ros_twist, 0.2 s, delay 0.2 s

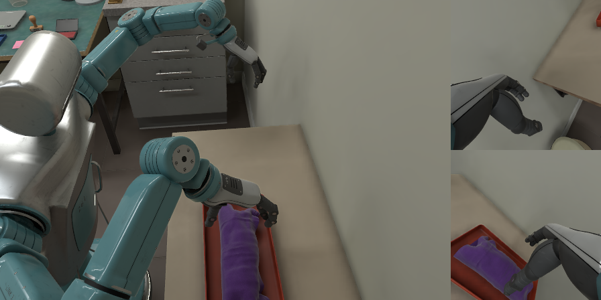R 572 -203 153, 0 0 -100, 100 3 0, 96, tips 15 -9 124, 21 101 126, 4 102 125. L 626 326 107, 0 0 -100, -94 33 0, 60, tips 15 -9 124, 21 -84 125, 4 -84 125. Base. Camera 545 -572 717, 1 70 -71, 100 -4 -2

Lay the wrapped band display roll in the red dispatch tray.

finished: true
